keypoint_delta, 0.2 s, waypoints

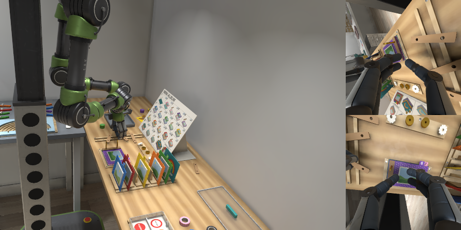R -190 719 1352, 16 99 -1, 65 -12 -75, 16, tips 0 -17 146, 12 16 146, -12 16 147. L -226 748 1473, -8 69 -72, 16 72 67, 6, tips 0 12 145, 12 -12 147, -12 -11 147. Base. Camera 1629, 5 39 92, 99 -12 0

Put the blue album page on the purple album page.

R512495489521497496523492512t500501501i500499500m500500500 L501499478503502503500496497i500501500m500500500 B500500500
